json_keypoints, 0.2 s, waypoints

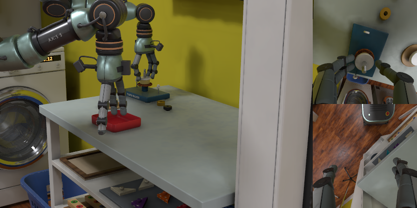R 518 -194 159, 0 0 -100, 0 100 0, 126, tips 0 -75 146, 12 74 147, -12 74 147. L 436 601 82, 0 0 -100, -50 -87 0, 48, tips 0 33 146, 12 -32 146, -12 -32 147. Base. Camera 816 -1285 503, -17 95 -27, 98 17 0
{"right": {"points": [518.3, -193.8, 279.3, 518.1, -267.0, 159.4, 518.1, -120.9, 159.2], "thumb": [0.0, -74.9, 145.6], "index": [11.5, 73.6, 146.7], "middle": [-11.5, 73.6, 146.7]}, "left": {"points": [436.2, 600.9, 202.4, 418.9, 571.5, 82.5, 452.8, 630.1, 82.3], "thumb": [0.0, 32.9, 145.5], "index": [11.5, -32.0, 146.5], "middle": [-11.5, -31.9, 146.9]}, "base": [0.0, 0.0, 0.000]}

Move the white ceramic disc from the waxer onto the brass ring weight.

{"right": {"points": [517.8, -194.1, 279.4, 517.7, -267.2, 159.4, 517.7, -121.1, 159.4]}, "left": {"points": [436.4, 600.6, 199.5, 421.4, 575.4, 79.5, 450.9, 626.3, 79.5], "thumb": [0.0, 27.9, 145.5], "index": [11.5, -27.0, 146.5], "middle": [-11.5, -26.4, 146.9]}, "base": [-0.1, 0.0, 0.000]}
